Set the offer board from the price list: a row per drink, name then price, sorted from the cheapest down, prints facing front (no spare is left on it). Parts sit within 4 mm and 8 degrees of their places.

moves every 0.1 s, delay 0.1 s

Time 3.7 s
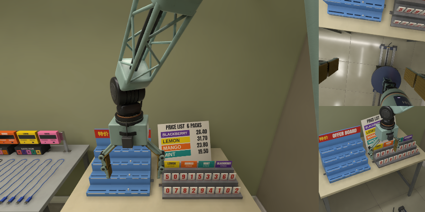C520 R474613358500600500600500499176e525457279

hold
B505500500
B518500500
B531500500
B538500500
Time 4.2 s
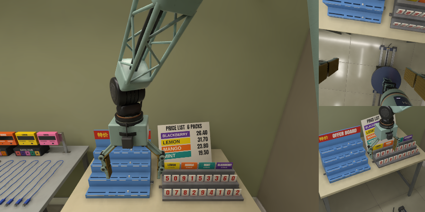C520 R474613358500600501600500499176e525457278

B535500500
B523500500
hold
hold
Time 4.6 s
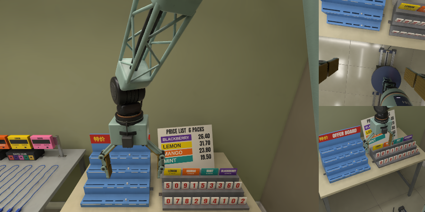C520 R474613358500600499600500499176e525458279

hold
hold
hold
hold
R507503505500497500460
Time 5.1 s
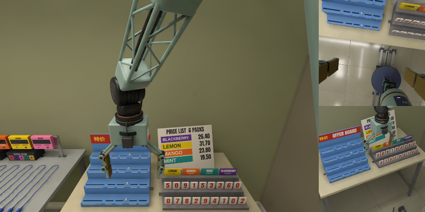C520 R474613358500600500600500499176e525457279

R516507512500493500460
R527512520500489500460
R536516526500485500460
R541519530500483500460
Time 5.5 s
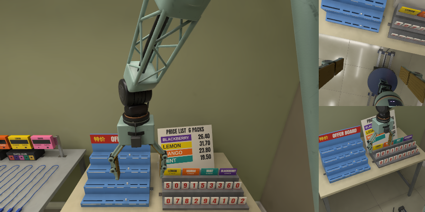C520 R483617365500600499599501513142e527459286

R542519532501483499460
R542519531502483498460
R542518531502482498460
R542518531502482499460
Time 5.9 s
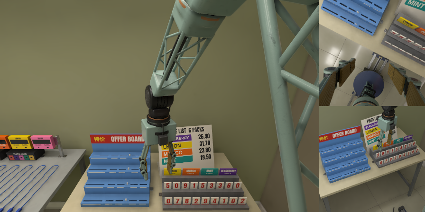C520 R502626378499600499592502539084e531463298

R542519532502482498460
R543519531502483498460
R542519532502483498470
R543519531502482498500
